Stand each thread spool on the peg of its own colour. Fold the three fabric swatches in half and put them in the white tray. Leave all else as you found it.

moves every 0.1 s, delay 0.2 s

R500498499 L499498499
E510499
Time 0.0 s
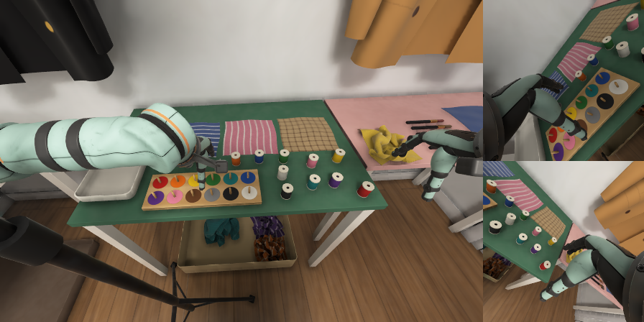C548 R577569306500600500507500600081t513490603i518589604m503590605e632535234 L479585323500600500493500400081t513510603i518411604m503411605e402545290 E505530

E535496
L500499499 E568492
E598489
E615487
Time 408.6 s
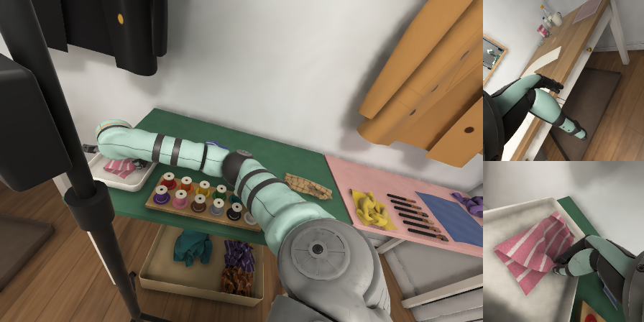C539 R448618366501600503508497600000t512533605i515544605m503543606e521576338 L365581260500600500589500454081t513510603i518411604m503411605e395548175 E445530

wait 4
R500499499
hold
R500498499
R500496498
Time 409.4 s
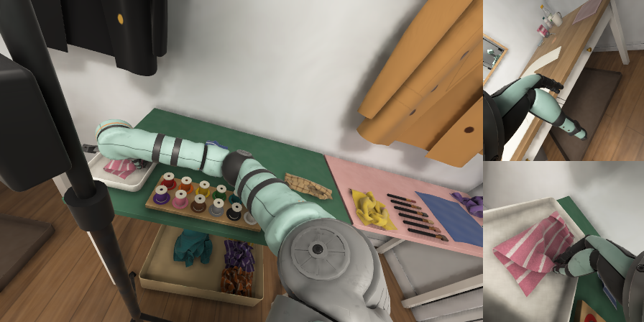C539 R448618366501600503508497600000t513534605i519544606m503541605e521576338 L365581260500600500589500454081t513510603i518411604m503411605e395548175 E445530

R499493498
R498491498
R497490497
R496490496
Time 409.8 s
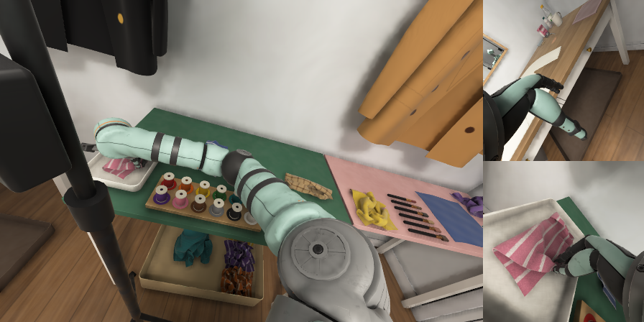C539 R447616366501600502508497600000t513534605i519544606m503541605e520575338 L365580260500600500589500454081t513510603i518411604m503411605e396548175 E445530

R495490496500501500500
R494490495
R493491495499501500500
R493492495
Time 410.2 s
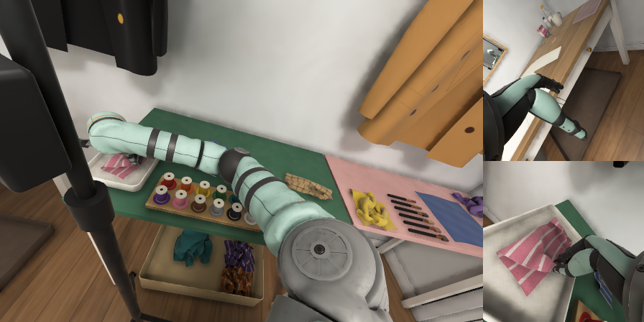C539 R445612364501600502509497600000t513534605i519544606m503541605e517574338 L365580260500600500589500454081t513510603i518411604m503411605e395548175 E445530

R493492494500501500500
R492492494
R492492494500501501500
R492492494
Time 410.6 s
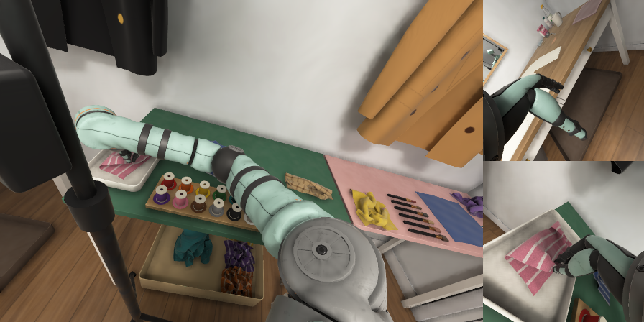C539 R441609362501600502510498599000t513534605i519544606m503541605e513573336 L365580260500600500589500454081t513510603i518411604m503411605e396548175 E445530

R492493495500501500500
R492493495
R491495494499501500500
R491495495
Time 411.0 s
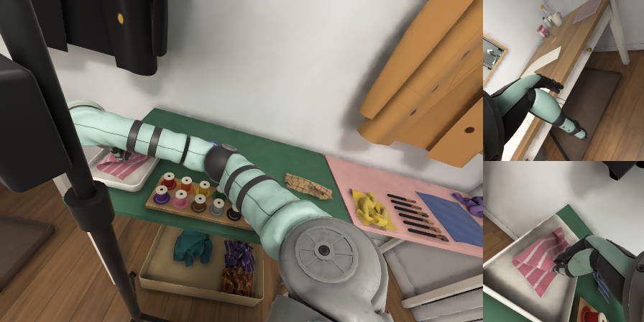C539 R437607360501600501512499599000t513534605i519544606m503541605e509572335 L365580260500600500589500454081t513510603i518411604m503411605e396548175 E445530

R491496495500501500500
R492497495
R497500494500501501500
R503503494
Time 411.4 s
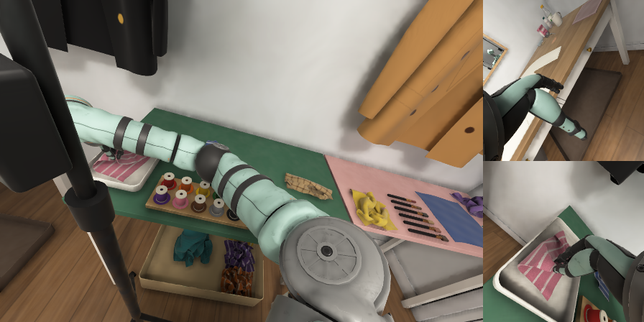C539 R433606359501600501513499599000t513534605i519544606m503541605e505571333 L365580260500600500589500454081t513510603i518411604m503411605e396548175 E445530

R508504496500501500500
R511504497499501500500
R511505497499501500500
R510506497
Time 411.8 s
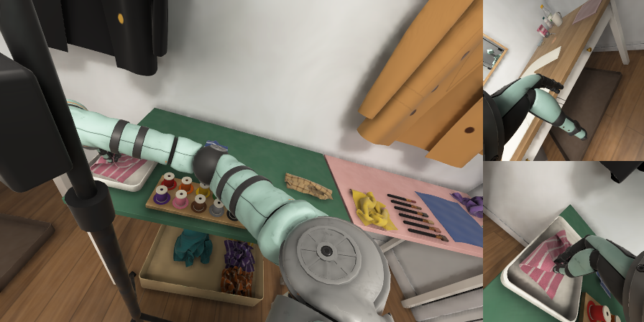C539 R434607357500600500514499599000t513534605i519544606m503541605e506573333 L365580260500600500589500454081t513510603i518411604m503411605e396548175 E445530

R509506497500501500500
R508507497
R507506498
R506505499499501500500
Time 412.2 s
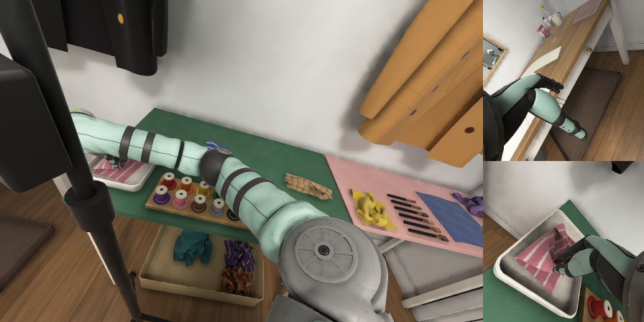C539 R437611356500600500516500599000t513534605i519544606m503541605e509575334 L365580260500600500589500454081t513510603i518411604m503411605e396548175 E445530

R504504499
R503502498
R503501498
R503500499
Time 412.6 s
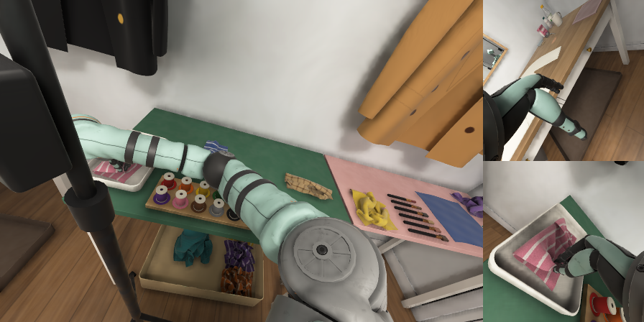C539 R439613355500600499517501599000t513534605i519544606m503541605e510576334 L365580260500600500589500454081t513510603i518411604m503411605e396548175 E445530

hold
hold
R502501499
R503504499
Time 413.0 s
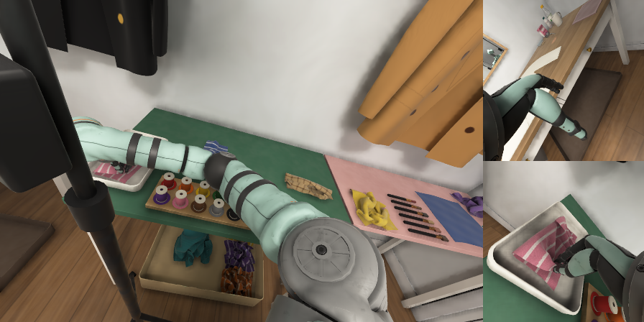C539 R440614355500600499517501599000t513534605i519544606m503541605e511577334 L365580260500600500589500454081t513510603i518411604m503411605e396548175 E445530

R503504499
R502502499
R502500499
hold
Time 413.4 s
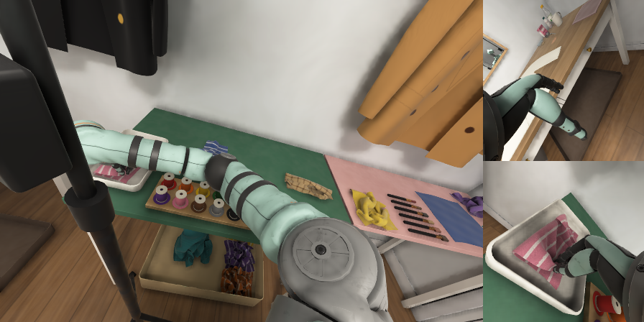C539 R440616355500600499517501599000t513534605i519544606m503541605e512578334 L365580260500600500589500454081t513510603i518411604m503411605e396548175 E445530

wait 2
Rt501519492i497489495m501496498
R501498500t500504497i499502499m500507500
R501498501t500486499i499516500m500519501
R502498501t500478500i500518500m500523501
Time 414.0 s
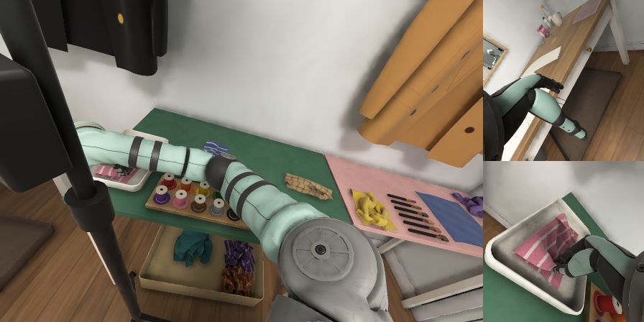C539 R440617355500600499517501599000t513534605i518545606m503542605e512578334 L365580260500600500589500454081t513510603i518411604m503411605e396548175 E445530

R502498501t500477500i500518499m501517500
Rt500487500i500511499m501510499
R501498501
Ri500502500
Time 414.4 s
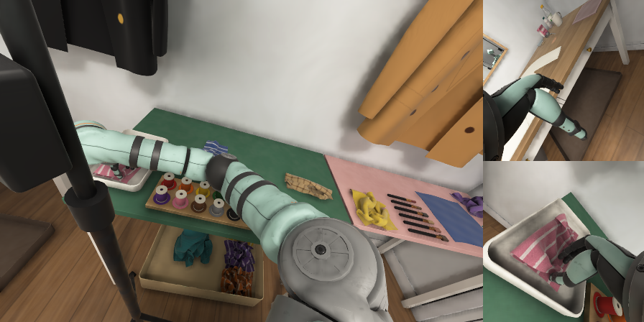C539 R441617356500600499517501599038t513513604i518564605m504563605e512578334 L365580260500600500589500454081t513510603i518411604m503411605e396548175 E445530

R502498501
R502498501
hold
R501498501
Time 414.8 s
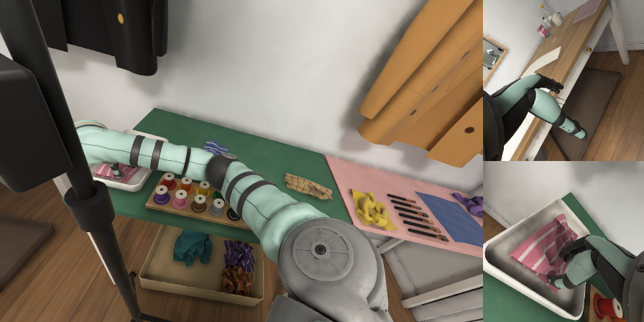C539 R441617357500600499517501599041t513512604i518566605m504566605e512578334 L365580260500600500589500454081t513510603i518411604m503411605e396548175 E445530

hold
R502498500
hold
hold
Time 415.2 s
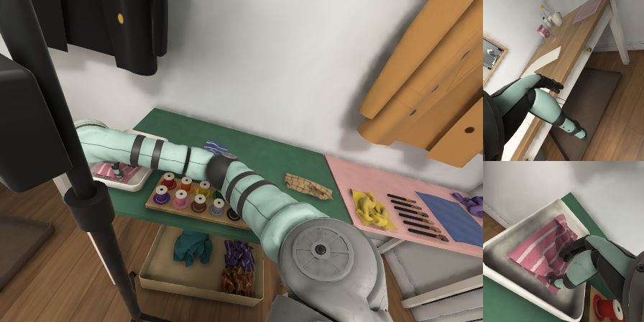C539 R441617357500600499517501599041t513512604i518566605m504566605e512578334 L365581260500600500589500454081t513510603i518411604m503411605e396548175 E445530

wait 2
R501496500
R501494500
R501492499
R501490499
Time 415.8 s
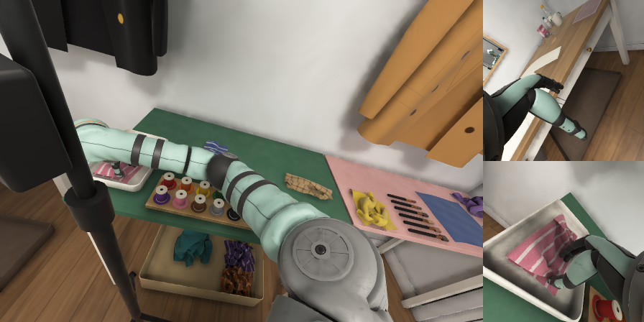C539 R441616358500600499517501599041t513512604i518566605m504566605e512577334 L365580260500600500589500454081t513510603i518411604m503411605e396548175 E445530

R502488500
R502486500
R502485501
R504484503500499501500
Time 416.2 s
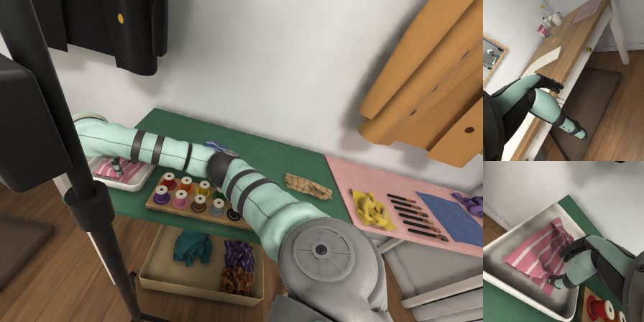C539 R441611358500600499517501599041t513512604i518566605m504566605e512575335 L365580260500600500589500454081t513510603i518411604m503411605e396548175 E445530

R506484505500498502500
R509486507500498502500
R511488508501498503500
R512490510501498503500
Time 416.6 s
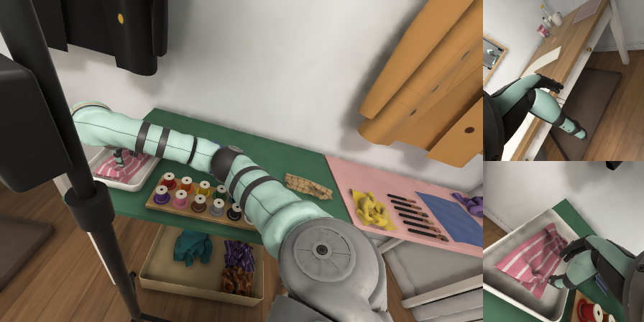C539 R443605360498600499514501599041t513512604i518566605m504566605e516573337 L365580260500600500589500454081t513510603i518411604m503411605e396548175 E445530

R512493511500498503500
R512494510500498503500
R511494509500498502500
R509494508500498502500
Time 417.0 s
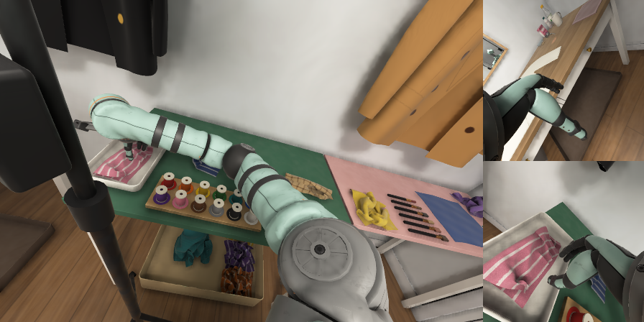C539 R448603365493600500511501599041t513512604i518566605m504566605e523572340 L365580260500600500589500454081t513510603i518411604m503411605e395548175 E445530

R508495506
R507496505501499501500
R506496504501499501500
R504497502
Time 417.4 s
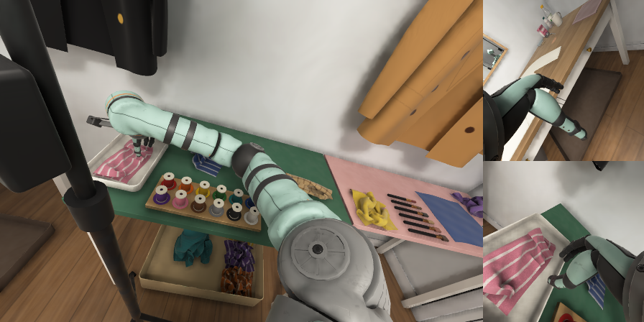C539 R451601368491600500509501600041t513512604i518566605m504566605e527571341 L365580260500600500589500454081t513510603i518411604m503411605e395548175 E445530

R503498501500500501500
hold
R501498499
hold
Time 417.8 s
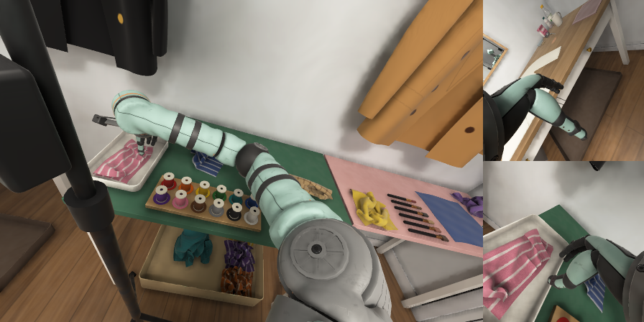C539 R452601370490599500508501600041t513512604i518566605m504566605e529571342 L365580260500600500589500454081t513510603i518411604m503411605e395548175 E445530

hold
R500499500
R499499500500500499500
R497500501500501499500
R496501502500502499500
R495502504500502498500
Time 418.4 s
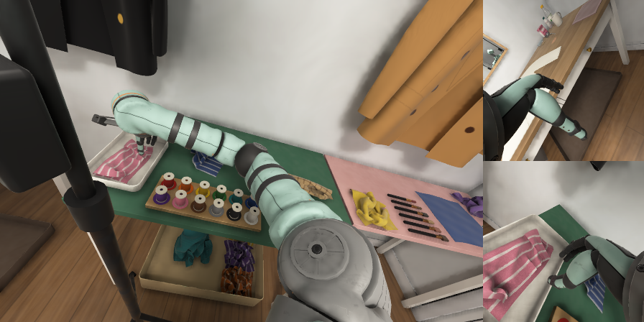C539 R452601370491600500509501600041t513512604i518566605m504566605e528571342 L365580260500600500589500454081t513510603i518411604m503411605e395548175 E445530

R493503505501502497500
R491505505501503497500
R491507506501503497500
R492509505501503497500
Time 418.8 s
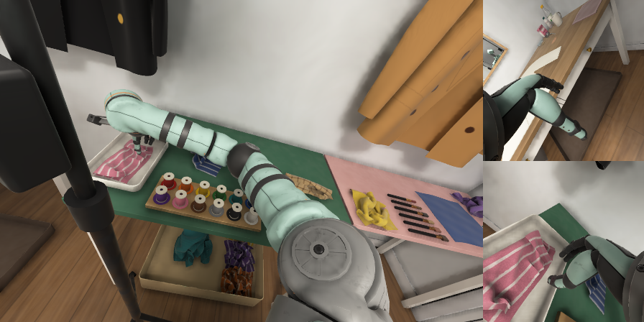C539 R448604373495600501513500599041t513512604i518566605m504566605e522572340 L365580260500600500589500454081t513510603i518411604m503411605e395548175 E445530

R494510504501503497500
R496511503500503497500
R498512501500502498500
R499511499501501499500
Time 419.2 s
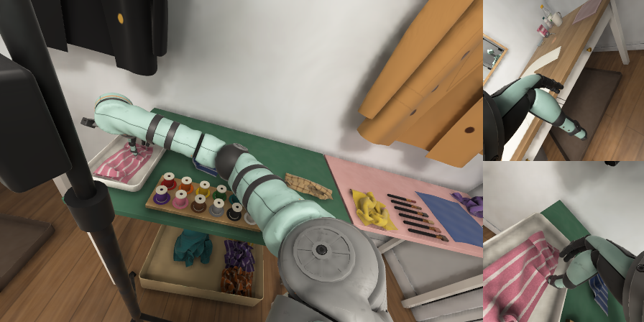C539 R445609375500600501517499598041t513512604i518566605m504566605e515572337 L365580260500600500589500454081t513510603i518411604m503411605e396548175 E445530

R501510499
R501508499
R501505499
R501503499
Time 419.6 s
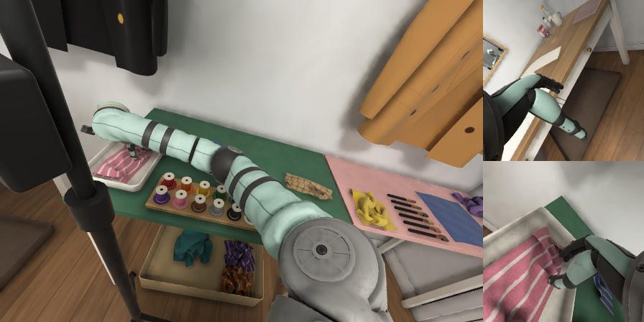C539 R445614375501600502518498598041t513512604i518566605m504566605e514574336 L365580260500600500589500454081t513510603i518411604m503411605e396548175 E445530

R501502499
hold
hold
hold
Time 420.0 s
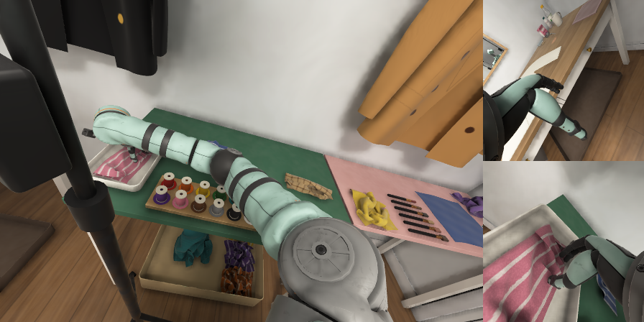C539 R445616375501600502518498598041t513512604i518566605m504566605e514575336 L365580260500600500589500454081t513510603i518411604m503411605e396548175 E445530

hold
R501499499
R501500499
R502501499
R502501499
R501500499
R501500499
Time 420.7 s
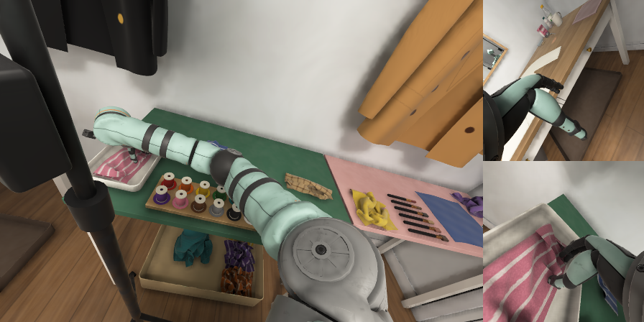C539 R445617375501600502518498598041t513512604i518566605m504566605e514575336 L365580260500600500589500454081t513510603i518411604m503411605e396548175 E445530

R501500499
R501500499
hold
Rt500501500
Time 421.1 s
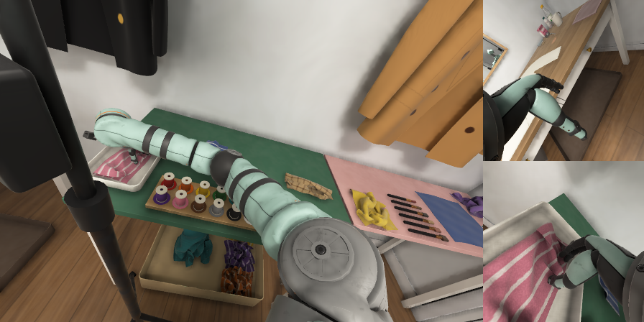C539 R445617375501600502518498598041t513512604i518566605m504566605e514576336 L365580260500600500589500454081t513510603i518411604m503411605e396548175 E445530

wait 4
R501499500t500494500i500506500m500506500
R501499501t500487500i500511500m500512500
R502499502t500479499i500516500m500516500
R502500502t500479498m500513500
R502500502t500483497
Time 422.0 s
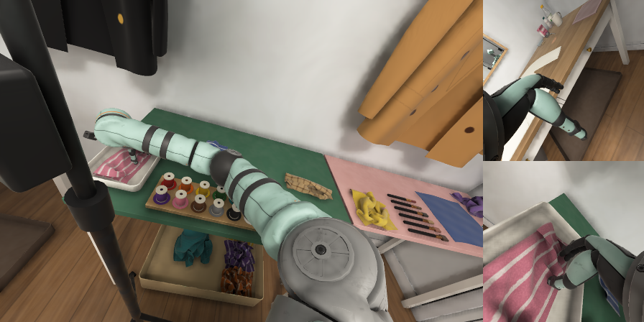C539 R445618376501600502518498598054t513506604i518573605m504573605e514576336 L365581260500600500589500454081t513510603i518411604m503411605e395548175 E445530

R502499502m500505500
R502499503i500501500
R501499503t500504501
R501500502t500508502
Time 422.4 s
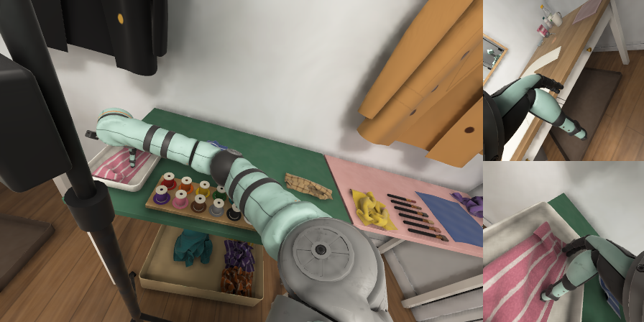C539 R445618377501600502518498598081t512487602i518582605m504583605e514575336 L365581260500600500589500454081t513510603i518411604m503411605e395548175 E445530

R502500502
R502500502t500506502
R502500503t501505502
Rm499501501
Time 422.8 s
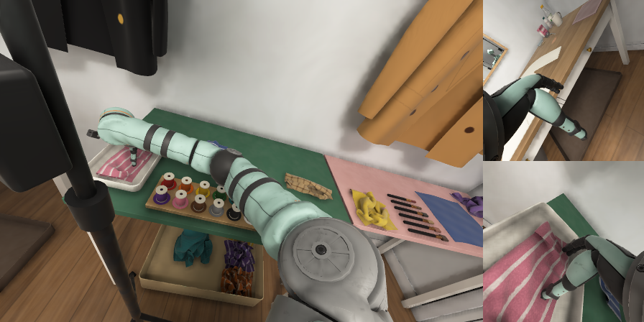C539 R445618379501600502518498598078t512493603i518583605m504584605e514575336 L365580260500600500589500454081t513510603i518411604m503411605e395548175 E445530

Rt501505501m499500501
hold
hold
Rt501503501m500499500
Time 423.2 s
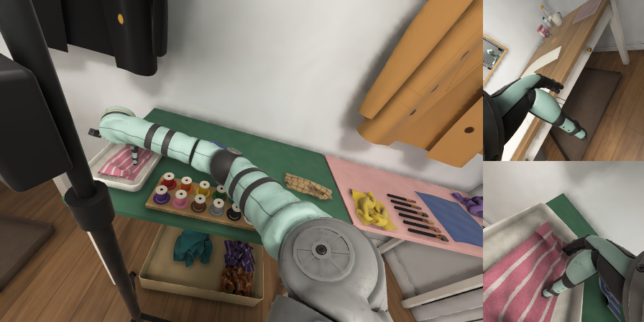C539 R445618379501600502518498598076t512495605i518583605m503585606e514575336 L365581260500600500589500454081t513510603i518411604m503411605e395548175 E445530

hold
hold
R501499499m500499500
hold
R502497500
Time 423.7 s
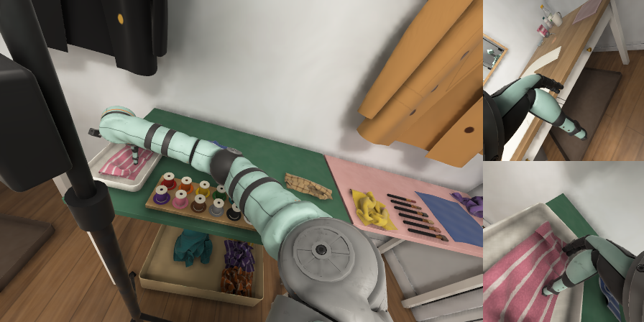C539 R445618380501600502518498598075t513496605i518583605m503584605e514575336 L365581260500600500589500454081t513510603i518411604m503411605e395548175 E445530

R502494499t500502500
R501491499
R501488499t500498499
R502486499
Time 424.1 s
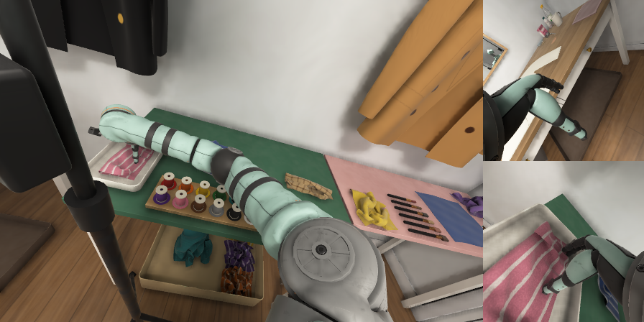C539 R445616379501600502518498598072t513498605i518583605m503583606e514574336 L365580260500600500589500454081t513510603i518411604m503411605e396548175 E445530

R502485499
R502483499
R504482499500499501500t500499500
R508482498499497502500
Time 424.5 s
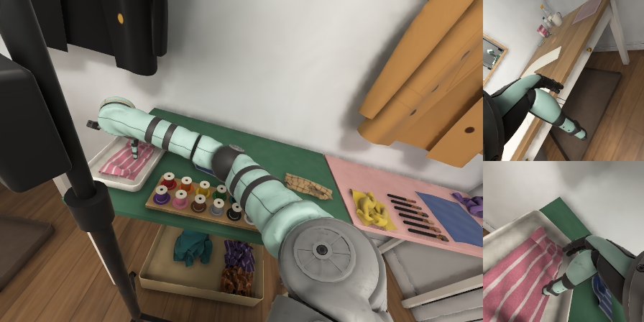C539 R446610380501600502518498598075t513496604i518583605m503583606e515572337 L365580260500600500589500454081t513510603i518411604m503411605e396548175 E445530

R512483498499495503500
R515486498500494504500
R517490497500493504500
R518492497499493504500
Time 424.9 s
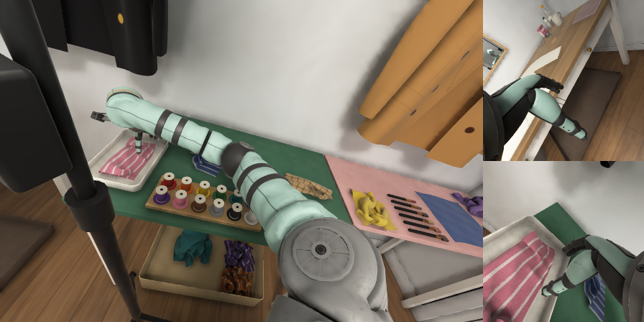C539 R450603379496600502511499599075t513495604i518583605m503583606e523571340 L365580260500600500589500454081t513510603i518411604m503411605e396548175 E445530

R518492498499494504500
R516493498499495503500
R514494498499495502500
R512494498499496502500
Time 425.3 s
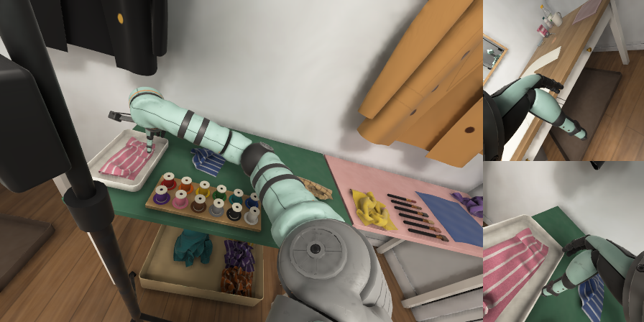C539 R457601378491600500502500600075t513495604i518583605m503583606e535570343 L365580260500600500589500454081t513510603i518411604m503411605e395548175 E445530

R511495498499496502500
R509495499500497502500
R507496499500498502500
R505497498
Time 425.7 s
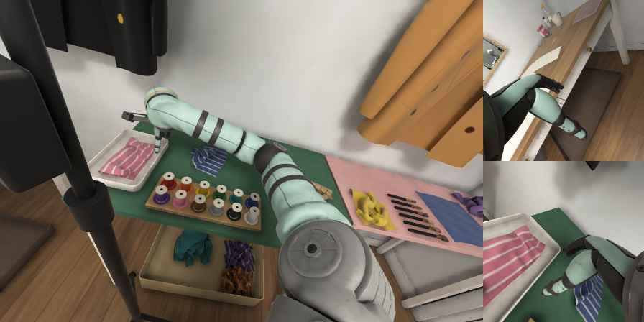C539 R462599378488599499496501600075t513495604i518583605m503583606e542569344 L365580260500600500589500454081t513510603i518411604m503411605e395548175 E445530

R503498498500499500500
R502498499
hold
hold
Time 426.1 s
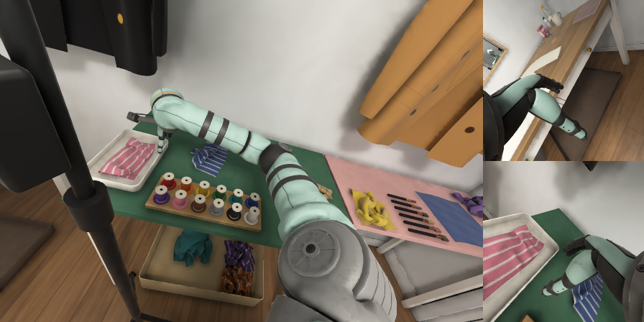C539 R463599378487599499494501600075t513495604i518583605m503583606e544569344 L365580260500600500589500454081t513510603i518411604m503411605e395548175 E445530

R501498500t500503500i500496500m500498500
R502498501500501500500t500509500i500491500m500492500
R504499502500502500500t500512500i500488500m500489500
R505500503500502500500t500511500i500488500m500488500
R507500505500503499500t500511500i500488500m500488500
